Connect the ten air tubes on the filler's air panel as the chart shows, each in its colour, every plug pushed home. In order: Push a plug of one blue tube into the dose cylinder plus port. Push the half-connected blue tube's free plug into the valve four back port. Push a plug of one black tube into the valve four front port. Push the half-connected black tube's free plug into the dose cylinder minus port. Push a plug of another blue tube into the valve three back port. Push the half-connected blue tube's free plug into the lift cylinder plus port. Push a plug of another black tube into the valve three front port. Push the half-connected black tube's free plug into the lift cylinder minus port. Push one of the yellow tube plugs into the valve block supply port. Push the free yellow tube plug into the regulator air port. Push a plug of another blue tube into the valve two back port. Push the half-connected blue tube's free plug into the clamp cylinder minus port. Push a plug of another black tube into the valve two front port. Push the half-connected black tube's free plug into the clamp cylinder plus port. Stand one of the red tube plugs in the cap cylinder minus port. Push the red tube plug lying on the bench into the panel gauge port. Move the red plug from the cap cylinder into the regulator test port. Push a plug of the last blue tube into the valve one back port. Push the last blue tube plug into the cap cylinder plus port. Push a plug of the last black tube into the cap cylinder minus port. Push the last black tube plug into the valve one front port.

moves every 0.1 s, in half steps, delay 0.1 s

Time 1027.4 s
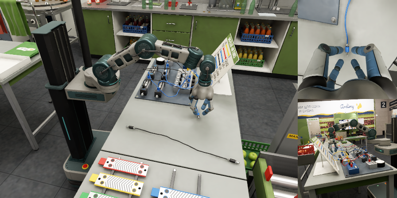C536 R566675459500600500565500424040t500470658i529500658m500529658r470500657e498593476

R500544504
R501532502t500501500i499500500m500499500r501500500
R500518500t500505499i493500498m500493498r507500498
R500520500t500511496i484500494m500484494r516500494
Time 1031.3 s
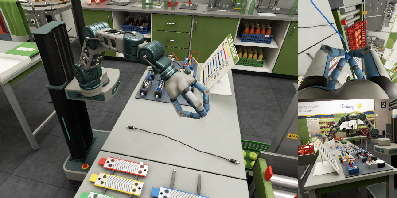C536 R544610381566562458499445417021t500479655i517500654m500519654r481500654e447573456

R483454471494504492500m498491495
R488466479496502495500m498491495
R493482490i495501498m498491495r509501496
R498494495499500498500m498491496r509501496
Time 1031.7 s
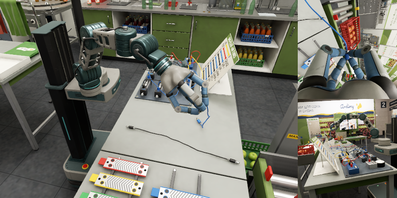C536 R541601375568558455495442419021t500479655i517500654m500519654r481500654e445573454

Rm498491496r509501496
Ri495501498m498491496
Ri495501498m498491496
R493498503i495501498m497491496
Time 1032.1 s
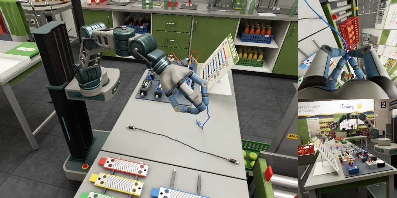C536 R541601374568557455494442419021t500479655i517500654m500519654r481500654e445573454

R475490509m497491495r509501495
R456480515500498500500m497491495r509501495
R439476525501496502500m497491495r509501495
R433476532501494502500t500507497i493501496m497489494r511501494
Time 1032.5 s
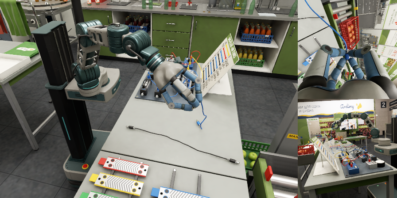C536 R532598377569557455495442419021t500479655i517500654m500519654r481500654e438569458

R430478535501492502500t500508496i491501495m497486493r513501493
R429482538501492502500t500510495i489501494m497484491r515501492
R431486542503492501500i489501494m497484491r515501492
R433490545503492501500i489501495m497485492r515501492
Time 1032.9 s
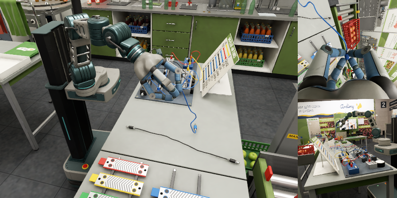C536 R517594385571558459500442419020t500480654i516500654m500518654r481500654e424564465

R433494545503490503500i490501495m497485492r515501492
R433498547502490504500i490501495m497485492r515501492
R436504553502490505500i490501495m497485492r515501492
R440506557505490506500i490501494m497485491r515501492e449494533
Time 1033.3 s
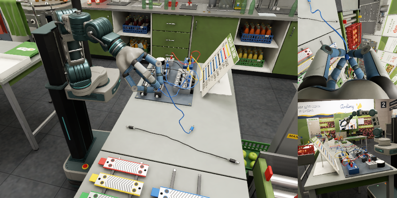C536 R502593396572559464506443418020t500480654i516500654m500518654r481500654e413562474

R445508557505490506500i490501494m497485491r515501492
R445510559506490508500i490501495m497485492r515501492
R449512562505488511500i490501495m497485492r515501492
R452514565505488511500i490501495m497485492r515501492
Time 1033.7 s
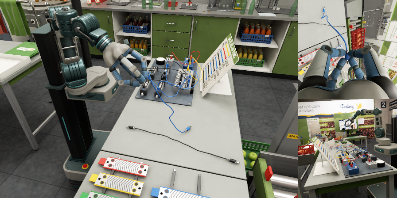C536 R491595409571564471515446417019t500480654i516500653m500518654r481500654e403561482

R454516564505488511500i490501495m497485492r515501492
R454516564506486513500i490501495m497485492r515501492
R457518565506484513500i490501495m497485492r515501492
R459520566506484515500i490501495m497485492r515501492
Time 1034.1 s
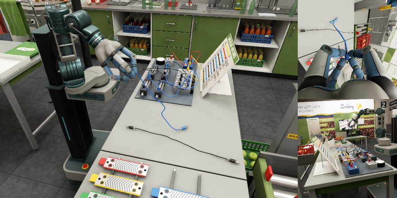C536 R480599422568571479527450418019t500480654i516500653m500518654r481500654e397561490

R462522567505482517500i490501495m497485492r515501492
R464524566505480517500i490501495m497485492r515501492
R466528567505478517500i490501495m497485492r515501492
R470532566504476520500i490501495m497485492r515501492
